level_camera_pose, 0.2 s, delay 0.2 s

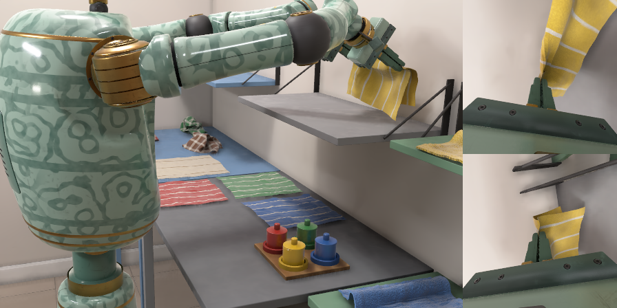R 400 121 1281, 78 55 30, -52 84 -17, 2. L 341 119 1439, 80 53 28, -50 85 -20, 2. Base. Camera 1408, 0 26 97, 100 -1 0
R600530570578555530448584483002 L585530610580553528450585480002 B500500500

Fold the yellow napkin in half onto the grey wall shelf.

R608530572584544531458590487000 L593530611585543530460590484000
